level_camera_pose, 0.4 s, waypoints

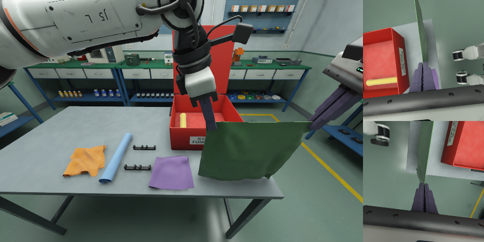R 370 206 267, 3 98 18, 1 -18 98, 2. L 84 208 269, 34 94 10, -1 11 -99, 2. Base. Head 0 36. Camera 1318, 0 59 81, 100 0 0
R592551317503598518501482598002 L521552317534594510499511401002 B500500500 E500500

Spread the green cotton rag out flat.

R592549305503598517501483598000 L521549305534594509499510401000 E500501
